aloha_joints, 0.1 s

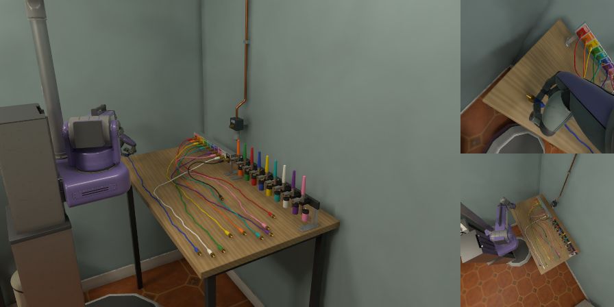R joints -70 80 8 -25 -77 76, 283 450 30, -21 -6 -98, 98 -6 -21, 0, tips 17 38 104, 19 57 102, 7 32 72, -8 28 66, -17 30 58. Torso joints 693. Base. Camera -190 -1332 742, 49 79 -36, 85 -53 0
[-1.217, 1.400, 0.008, -0.443, -1.344, 1.334, 0.00, 0.017, 0.038, 0.104, 0.019, 0.057, 0.102, 0.007, 0.032, 0.072, -0.008, 0.028, 0.066, -0.017, 0.030, 0.058, 0.693, 0.000, 0.000, 0.000]

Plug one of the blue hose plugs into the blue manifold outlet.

[-1.158, 1.510, 0.012, -0.436, -1.502, 1.351, 0.00, 0.021, 0.061, 0.085, 0.024, 0.036, 0.084, 0.007, 0.032, 0.071, -0.008, 0.028, 0.064, -0.017, 0.031, 0.058, 0.693, 0.000, 0.000, 0.000]
